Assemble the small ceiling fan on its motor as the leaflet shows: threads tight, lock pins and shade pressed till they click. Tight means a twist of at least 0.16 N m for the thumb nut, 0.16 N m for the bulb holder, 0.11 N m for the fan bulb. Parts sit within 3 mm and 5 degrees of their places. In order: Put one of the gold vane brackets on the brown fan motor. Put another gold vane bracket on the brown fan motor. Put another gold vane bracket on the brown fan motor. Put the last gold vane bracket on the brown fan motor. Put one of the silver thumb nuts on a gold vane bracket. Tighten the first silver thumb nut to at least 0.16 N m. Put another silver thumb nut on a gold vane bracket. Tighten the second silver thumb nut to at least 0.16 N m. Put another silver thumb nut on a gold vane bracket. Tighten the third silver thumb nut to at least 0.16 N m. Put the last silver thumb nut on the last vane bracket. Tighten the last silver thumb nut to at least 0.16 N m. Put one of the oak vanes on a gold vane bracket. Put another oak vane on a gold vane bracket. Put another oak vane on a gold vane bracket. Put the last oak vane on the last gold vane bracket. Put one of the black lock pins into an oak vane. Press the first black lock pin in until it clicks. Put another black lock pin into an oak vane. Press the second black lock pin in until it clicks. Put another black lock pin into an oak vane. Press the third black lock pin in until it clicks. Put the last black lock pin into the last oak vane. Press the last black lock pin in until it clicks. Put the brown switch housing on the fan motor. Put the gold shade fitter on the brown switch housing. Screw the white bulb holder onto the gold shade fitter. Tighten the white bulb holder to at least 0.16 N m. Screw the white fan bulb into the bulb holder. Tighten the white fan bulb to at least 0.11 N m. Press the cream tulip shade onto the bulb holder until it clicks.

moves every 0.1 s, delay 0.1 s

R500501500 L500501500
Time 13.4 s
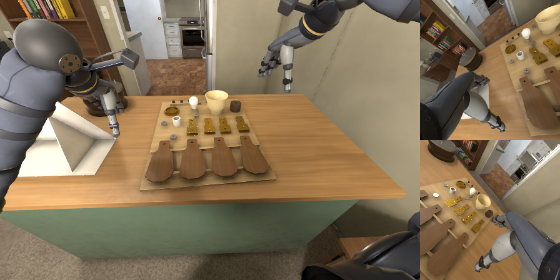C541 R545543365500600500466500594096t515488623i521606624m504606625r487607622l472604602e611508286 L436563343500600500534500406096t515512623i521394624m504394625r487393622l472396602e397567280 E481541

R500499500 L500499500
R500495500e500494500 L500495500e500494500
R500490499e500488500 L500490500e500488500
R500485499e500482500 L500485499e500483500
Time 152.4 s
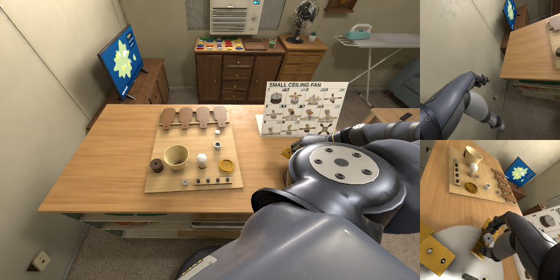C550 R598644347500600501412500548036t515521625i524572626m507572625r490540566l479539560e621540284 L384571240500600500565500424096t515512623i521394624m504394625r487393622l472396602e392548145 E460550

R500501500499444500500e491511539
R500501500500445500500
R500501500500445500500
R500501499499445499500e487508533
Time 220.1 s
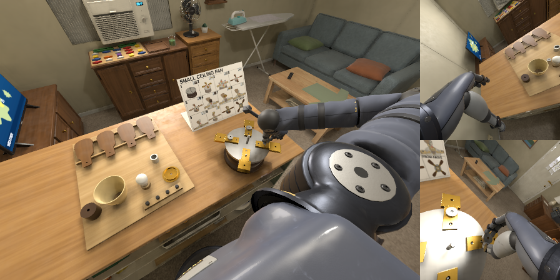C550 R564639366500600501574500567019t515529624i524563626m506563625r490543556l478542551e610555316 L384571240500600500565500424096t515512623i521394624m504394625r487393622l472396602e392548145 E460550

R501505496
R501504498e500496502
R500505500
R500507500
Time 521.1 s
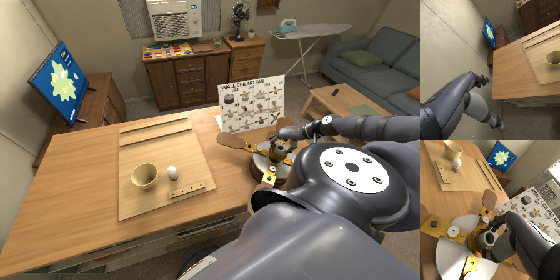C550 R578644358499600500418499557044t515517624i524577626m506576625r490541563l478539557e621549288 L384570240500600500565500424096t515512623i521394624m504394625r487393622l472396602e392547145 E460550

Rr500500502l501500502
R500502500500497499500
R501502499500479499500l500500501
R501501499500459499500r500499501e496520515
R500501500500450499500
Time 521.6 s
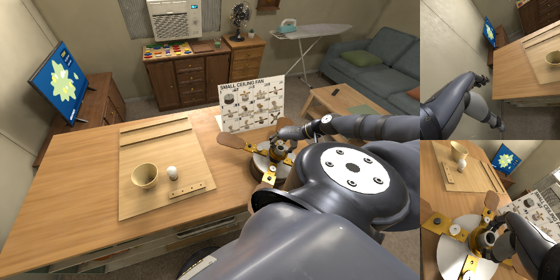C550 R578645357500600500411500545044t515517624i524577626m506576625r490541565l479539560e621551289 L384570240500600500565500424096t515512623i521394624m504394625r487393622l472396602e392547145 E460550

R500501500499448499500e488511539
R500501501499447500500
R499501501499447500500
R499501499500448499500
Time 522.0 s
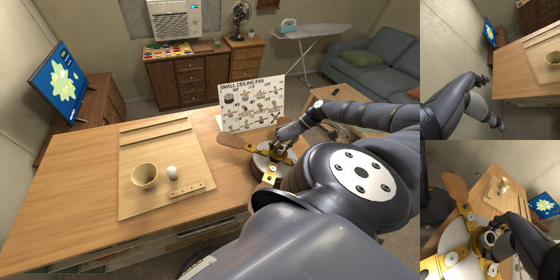C550 R578644357500600501404501471044t515517624i524577626m506576625r490540566l479539560e616555303 L384569240500600500565500424096t515512623i521394624m504394625r487393622l472396602e392547145 E460550

R500501499500448499500
R501501500499448499500
R500502500499448499500
R500502500500447499500
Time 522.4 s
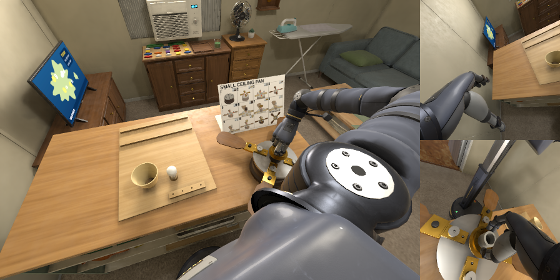C550 R579644357500600501452501412044t515517624i524577626m506576625r490540566l479539560e608554319 L384569240500600500565500424096t515512623i521394624m504394625r487393622l472396602e392547145 E460550

R500502500500447499500
R500501500500448499500
R500501500500448499500
R500501499500448499500
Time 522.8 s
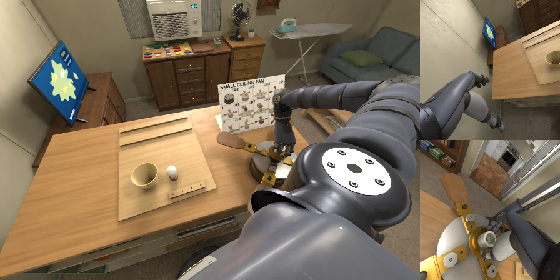C550 R579644357499600501528501404044t515517624i524577626m506576625r490540566l479539560e603554325 L384569240500600500565500424096t515512623i521394624m504394625r487393622l472396602e392547145 E460550

R499501500500448500500
R500501500500448500500
R500501500500449499500e511501486 Le499500500
R500501500500449499500
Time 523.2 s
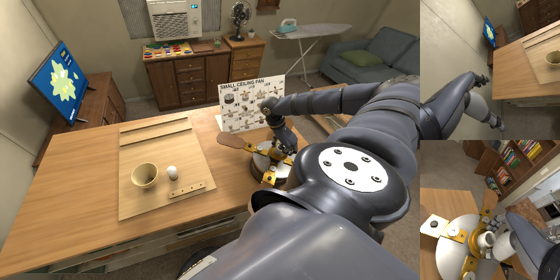C550 R579644357499600500588501452044t515517624i524577626m506576625r490540566l479539560e604554324 L384569240500600500565500424096t515512623i521394624m504394625r487393622l472396602e392547145 E460550

R499501501500452500500t500504500i500495500m500496500
R500501499500470500500t500505500i500494500m500495500
R500501500501489500500t500505500i500494500
R500501501t500504500i500494500m500495500
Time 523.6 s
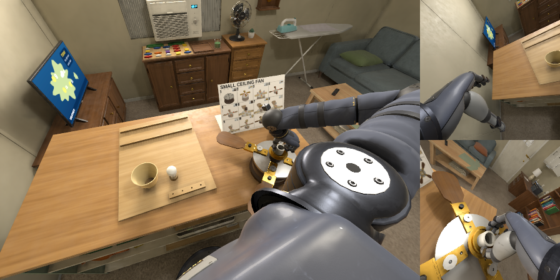C550 R579644357499600499599501515038t515520624i524573626m506573625r490540566l479539560e609553317 L384569240500600500565500424096t515512623i521394624m504394625r487393622l472396602e392547145 E460550

Rt500504500i500494500m500495500
Rt500499500i500499499m500495500
Rt500501500i500497499m500499500
Rt501508499i499494499m500498499r500500499l500500499
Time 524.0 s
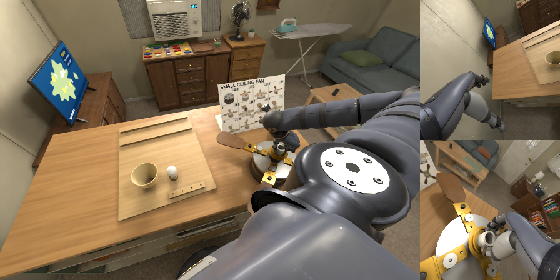C550 R579644357500600500599500516032t515522625i524569626m506568625r490540566l479539560e610553316 L384569240500600500565500424096t515512623i521394624m504394625r487393622l472396602e392547145 E460550

Rt502515497i499491499m500496498r500500497l501500497
Ri499492498
R500501500500504500500t501514497i499491498m500494498r500500497l501501497
R500502500500522500500t501514497r500500497l501501497
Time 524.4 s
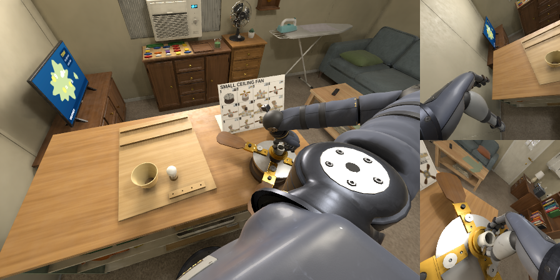C550 R579644357499600500599501516030t515523624i524568626m506568625r490540564l479539557e610553316 L384569240500600500565500424096t515512623i521394624m504394625r487393622l472396602e392547145 E460550

R501502499500541500500t502514497
R500502500499550500500t502515497r500500497l500500498
R501502500499552500500t503517496i498490498m499494498l500500498
R501501499500553500500t503519495i498490497m499493498r500501497l500500498
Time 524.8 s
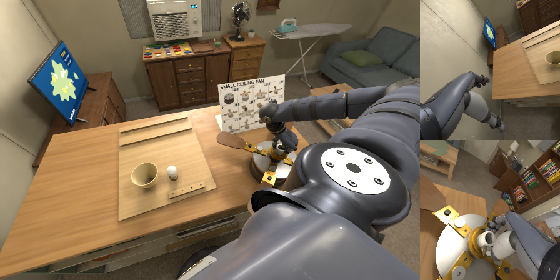C550 R579644357500600500594500466029t514523624i524567626m507567625r490540560l479540554e605554323 L384569240500600500565500424096t515512623i521394624m504394625r487393622l472396602e392547145 E460550

R501501499500552500500l500501498
R501502499500552501500r500501498
R501502499500552501500r500501498l500501499
R501501499500552500500
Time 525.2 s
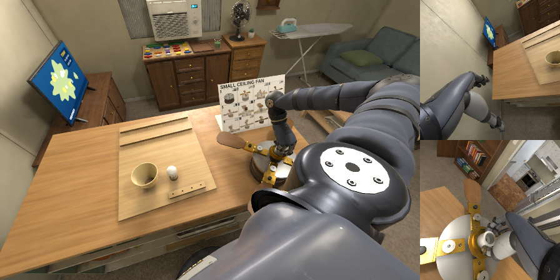C550 R578644357500600501542501409029t514523624i524567626m506567625r490541558l479541552e603554325 L384569240500600500565500424096t515512623i521394624m504394625r487393622l472396602e392547145 E460550

R501501500500552500500e510501487 Le499500501
R501502500500552501500r499502499l500501499
R501502499501552501500e518502475 Le499500500
R501502499501552500500
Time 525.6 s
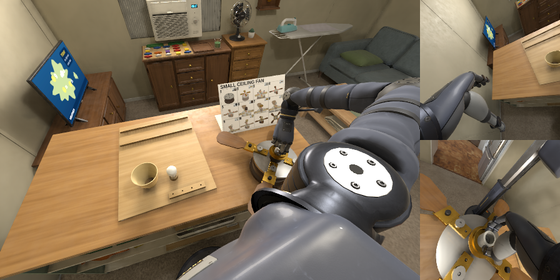C550 R578644357500600500466500406029t514523624i524567626m506567625r490542556l478541551e606554321 L384569240500600500565500424096t515512623i521394624m504394625r487393622l472396602e392547145 E460550

R501502499501552500500e521503464
R501502499500552500500t506519496
R501502499501552501500e520501456
R501502499501552500500
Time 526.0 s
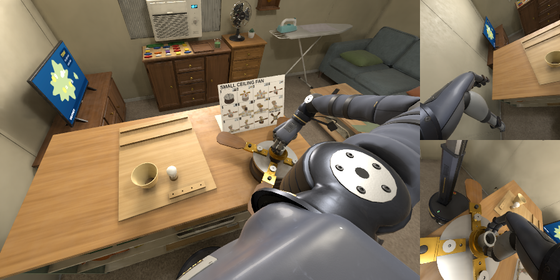C550 R578644357501600500410501457029t512524624i524567626m506568625r490543556l478542551e615555308 L384569240500600500565500424096t515512623i521394624m504394625r487393622l472396602e392547145 E460550

R501502500501553500500e515493456
R501502499501553500500t511518496i498489498m500491497
R501501499501549500500t513518496e506479474
R501501498501531500500t516517496i497489497
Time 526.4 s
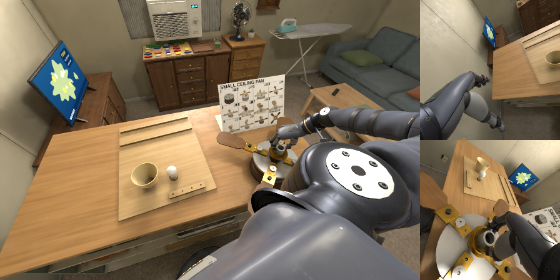C550 R578644358501600499406501533027t507525624i525567626m506567625r490543556l478542551e621552291 L384569240500600500565500424096t515512623i521394624m504394625r487393622l472396602e392547145 E460550

R501501497501512500500
Rt517517496i497487496 L500501500
hold
Rt512513497i498490497m500495498
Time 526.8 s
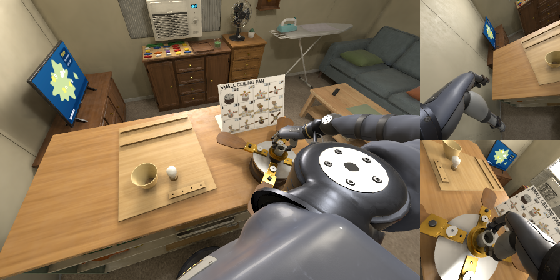C551 R579644358500600500418500558026t508526624i524568626m506566625r490543556l478542551e621548287 L384569240500600500565500424096t515512623i521394624m504394625r487393622l472396602e392547144 E460550

Rt504504499i499497499m500499499
R499501495t500499500i500501500m500501500
Rt500497500i500502500m500502500
R499501496t501496500i500503500m500503500 L500501498
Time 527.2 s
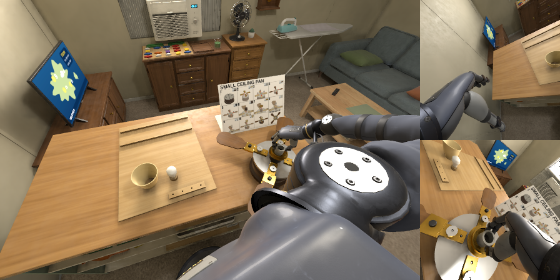C550 R579644358500600500418500558028t507525623i524569626m506567625r490543556l478542551e621548288 L384569240500600500565500424096t515512623i521394624m504394625r487393622l472396602e392547145 E460550

R499501497t501496500i499504500m500503500
Rt504494501i499507500m500507500r500498504l500498504
Rt505496501i500505500m500507500r500499504l500499503
Rt505497501i500502499r500498507l501498506
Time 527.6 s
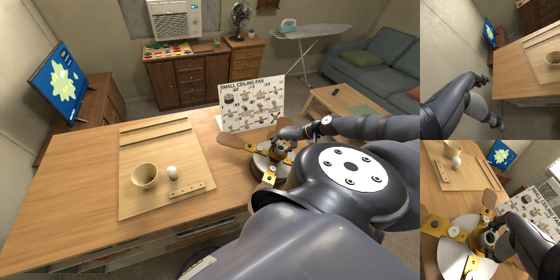C550 R578644357500600500418501558039t509520624i524575626m506573625r490542556l478541551e621548288 L384569240500600500565500424096t515512623i521394624m504394625r487393622l472396602e392547145 E460550

Rt504499500m500501500l501500503
R500499500t502497500i500502500m500502500r500500504l500500503
R499486501500499500500t501491500i500509500m500508500r500500502l500500502
R493473502500496500500r500500502e500488495
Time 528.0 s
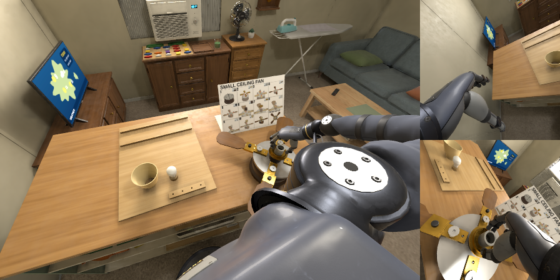C550 R578644357501600500418501558045t514517624i524577625m506577625r490541563l478540557e621548288 L384569240500600500565500424096t515512623i521394624m504394625r487393622l472396602e392547145 E460550

R473477505500486500500t501494500e498495509 Le498502501
R452488507500477500500r500500502l501500501e494504528
R440498509500472500500e488509544
R437505508500472500500e484511549
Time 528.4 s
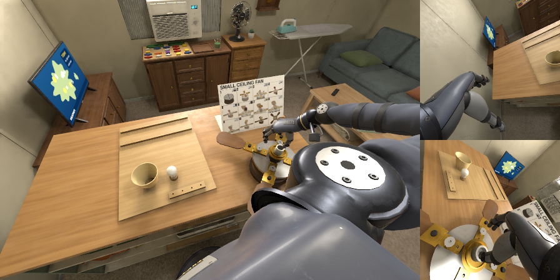C550 R567635360501600500409500541062t515509624i524585625m506585625r490541565l478540558e620546293 L384569240500600500565500424096t515512623i521394624m504394625r487393622l472396602e392547146 E460550

R437508504500474500500l500499501e480512549
R438508500500475500500e476512549
R438509494500476500500e472513547
R437509490500476500500
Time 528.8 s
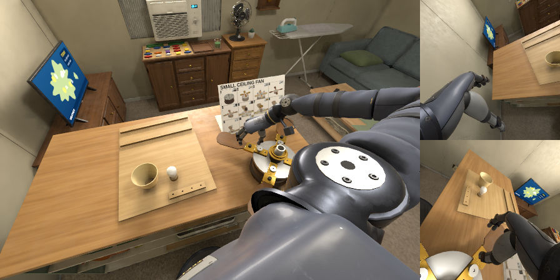C550 R540638360501600500400501501062t515508624i524585625m506585625r490541566l479539560e611551314 L384570240500600500565500424096t515512623i521394624m504394625r487393622l472396602e392547145 E460550

R438510486500477500500
R439511483500477501500
R441511479500476501500
R443512477500476500500
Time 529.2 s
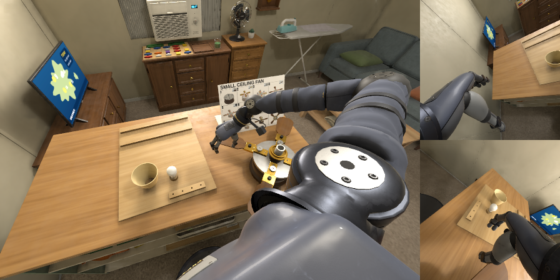C550 R513642355501600500406501466062t515508624i524585625m506585625r490541566l478539560e595557333 L384570240500600500565500424096t515512623i521394624m504394625r487393622l472396602e392547145 E460550

R442513481500475500500e443513534
R439514488500475501500
R438515493500475500500
R439518493500474500500
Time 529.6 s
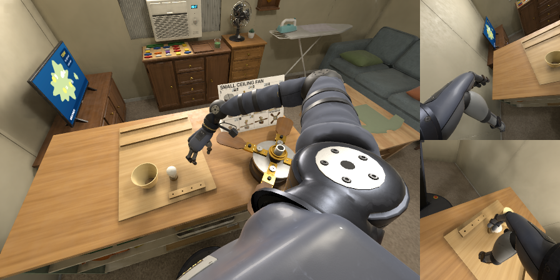C550 R487647347501600500425501434062t515508624i524585625m506585625r490541566l478539560e570563348 L384570240500600500565500424096t515512623i521394624m504394625r487393622l472396602e392547145 E460550

R441520493500475500500
R445522494501477501500
R458523494501482501500
R473522496500489500500
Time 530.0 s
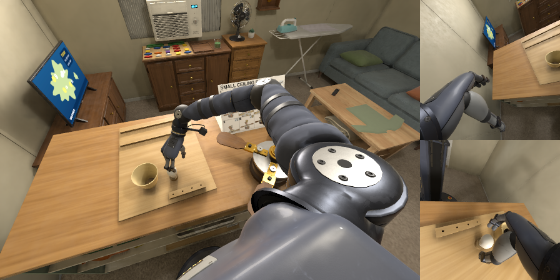C550 R462655344501600500454500411062t515508624i524585625m506585625r490541566l478539560e538573351 L384570240500600500565500424096t515512623i521394624m504394625r487393622l472396602e392547145 E460550

R488515499500495500500
R497506500
hold
hold
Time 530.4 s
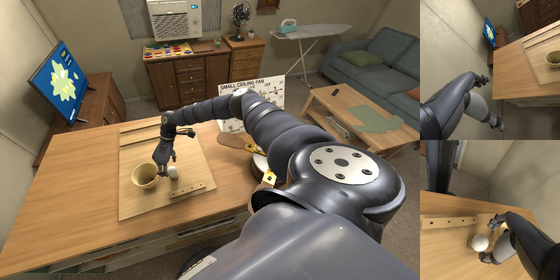C550 R455661343501600500464500407062t515508624i524585625m506585625r490541566l478539560e527578349 L384570240500600500565500424096t515512623i521394624m504394625r487393622l472396602e392547145 E460550

hold
hold
hold
hold
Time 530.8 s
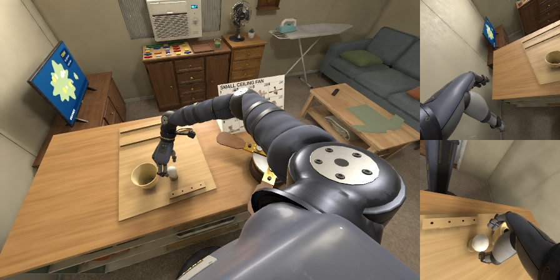C550 R455661343500600500464500407062t515508624i524585625m506585625r490541566l478539560e527578349 L384570240500600500565500424096t515512623i521394624m504394625r487393622l472396602e392547145 E460550

R500501501
R500501502
R500501501
hold
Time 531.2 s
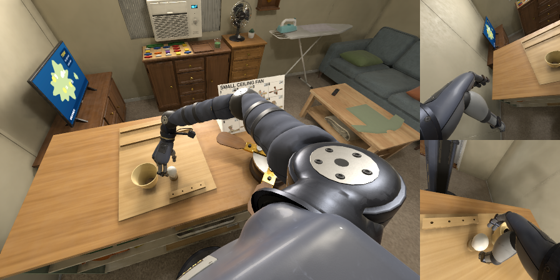C550 R454661344500600500464500407062t515508624i524585625m506585625r490541566l478539560e526578349 L384570240500600500565500424096t515512623i521394624m504394625r487393622l472396602e392547145 E460550

hold
R501511500
R501521500
R501525500
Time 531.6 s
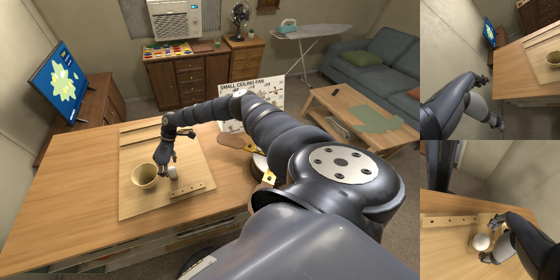C550 R455664344500600500464500407062t515508624i524585625m506585625r490541566l478539560e526579348 L384570240500600500565500424096t515512623i521394624m504394625r487393622l472396602e392547145 E460550

R500522500
R500514501
R500506500
hold
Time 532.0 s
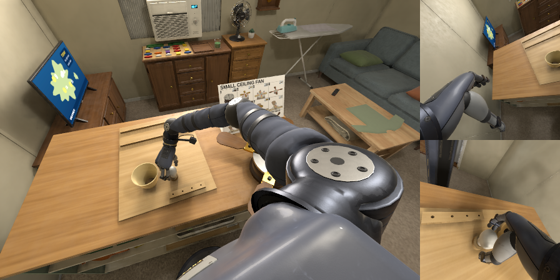C550 R455671344500600500464500407062t515508624i524585625m506585625r490541566l478539560e523584346 L384570240500600500565500424096t515512623i521394624m504394625r487393622l472396602e392547145 E460550

Rt500504500i500496500m500496500
Rt500505500i500495500m500495500
Rt500505500i500495500m500495500
Rt500504500i500495500m500495500
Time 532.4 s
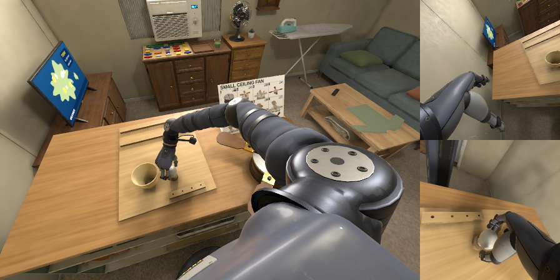C550 R455671344500600500464500407055t515512624i524581625m506581625r490541566l478539560e523584346 L384570240500600500565500424096t515512623i521394624m504394625r487393622l472396602e392547145 E460550

Rt500504500i500495500m500495500
Rt500504500i500495500m500495500
Rt500504500i500495500m500495500
Rt500504500i500495500m500495500
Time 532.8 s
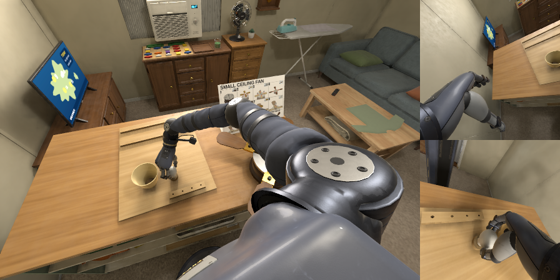C550 R455671344500600500464500407044t515516624i524575625m506576625r490541566l478539560e523584346 L384570240500600500565500424096t515512623i521394624m504394625r487393622l472396602e392547145 E460550

Rt500499500i500495500m500500501
Rt500501500i500499500m500499500
Rt500507499i500499500m500497499r500500499l500500499
Rt501513498i499497499m500495498r500500497l501500497
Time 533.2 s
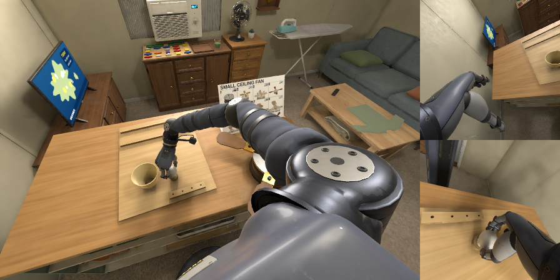C550 R455671344500600500464500407043t515516625i524573626m506574626r490541566l478539560e523584346 L384570240500600500565500424096t515512623i521394624m504394625r487393622l472396602e392547145 E460550

Rt501514498i499495499m500494498
Ri499494499r500500497l501501497
Rt500513498i499493499m500492498r500500497l501501497
hold
Rr500500497l500500498
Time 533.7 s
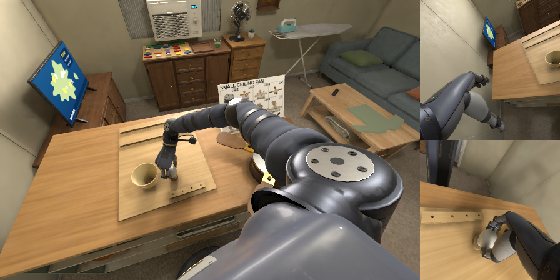C550 R455671344500600500464500407040t515518624i524573625m506574625r490540562l479540556e523584346 L384570240500600500565500424096t515512623i521394624m504394625r487393622l472396602e392547145 E460550

R500499500
R500488500r500501497l500500498
R503476501500498500500
R518470502500490500500
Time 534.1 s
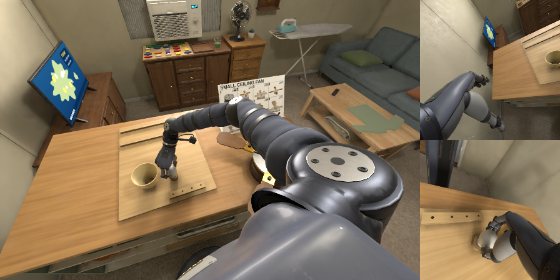C550 R455669344500600500464500407040t515518624i523572625m506573625r490540559l479540553e524582346 L384570240500600500565500424096t515512623i521394624m504394625r487393622l472396602e392547145 E460550

R534469504500481500500t501514498r500501498l500501499
R546471505500474500500
R553474506500470500500
R556477506499469500500r500501499l500501499e529478506
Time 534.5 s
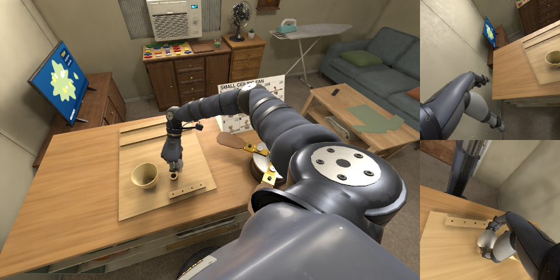C550 R467656345500600501488501401040t515518624i523572625m506573625r490542557l478541552e534574351 L384570240500600500565500424096t515512623i521394624m504394625r487393622l472396602e392547145 E460550

R556478506499468499500e529477504
R556479506500468499500
R556479506500468499500
R557480506500467499500
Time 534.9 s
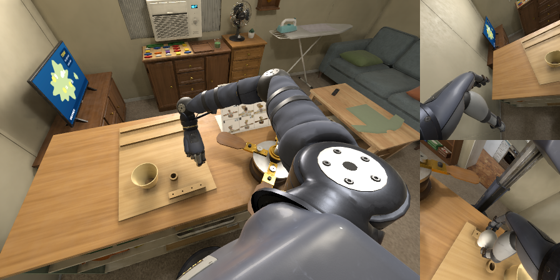C550 R491646348499600501534501406040t515518624i523572625m506573625r490543556l478542551e548564353 L384570240500600500565500424096t515512623i521394624m504394625r487393622l472396602e392547145 E460550

R558481506500467498500
R558482506500467498500
R558482507500467499500
R558482507500467499500
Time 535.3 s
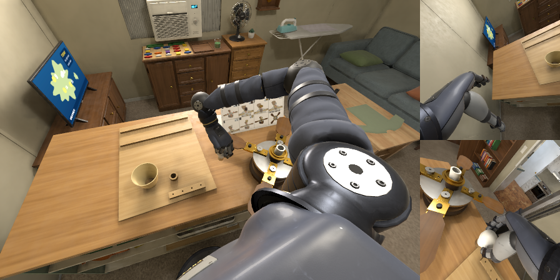C550 R516637351499600501574501433040t515518624i523572625m506573625r490543556l478542551e564558350 L384570240500600500565500424096t515512623i521394624m504394625r487393622l472396602e392547145 E460550

R558482506500467499500
R558483506500467499500
R558484507500467498500
R558485509500467498500
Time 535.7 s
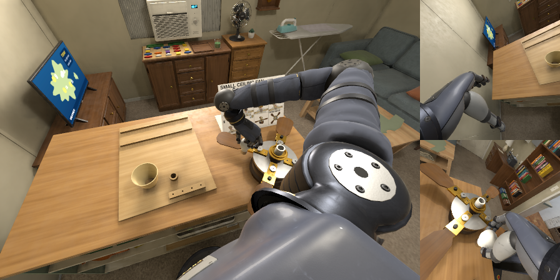C550 R541629354498600500597502476040t515518624i523572625m506573625r490543556l478542551e587554340 L384570240500600500565500424096t515512623i521394624m504394625r487393622l472396602e392547145 E460550

R558487511500467499500
R557490509501468499500e551506434
R554493505501470499500e544506430
R540499501501477499500t502514498m499494499e529503444
